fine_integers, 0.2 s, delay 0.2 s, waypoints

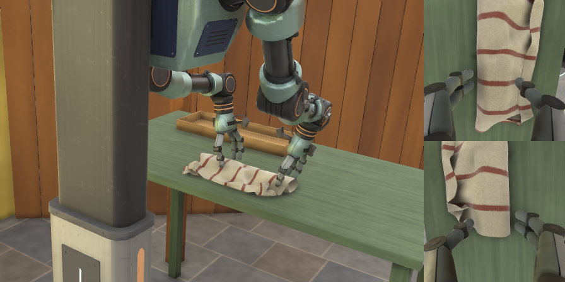R 563 -90 40, 0 27 -96, 100 0 0, 72, tips 0 -45 145, 12 44 147, -12 44 147. L 556 105 50, -1 -21 -98, -100 0 1, 72, tips 0 45 145, 12 -44 147, -12 -44 147. Base. Camera -795 -681 660, 80 50 -34, 55 -83 6
56294,-9004,3960,-20700,-20729,-2865,7172,0,-4493,14538,1152,4399,14660,-1152,4379,14651,55579,10509,4987,21108,-21064,2153,7202,0,4501,14548,1151,-4410,14662,-1152,-4410,14662,0,0,0

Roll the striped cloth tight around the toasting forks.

56237,-8914,2394,-20803,-20840,-2724,7177,0,-4448,14544,1152,4407,14652,-1151,4298,14662,55521,10486,3849,21223,-21189,1962,7267,0,4503,14553,1151,-4437,14660,-1151,-4418,14654,2,-6,6
